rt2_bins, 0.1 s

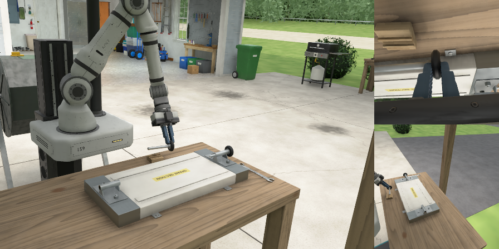R 292 290 78, 56 -14 -82, 17 98 -5, 12. Base. Camera 1263 -531 563, -69 65 -31, 67 74 6

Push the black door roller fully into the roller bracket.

0 144 122 134 123 127 146 239 128 128 128
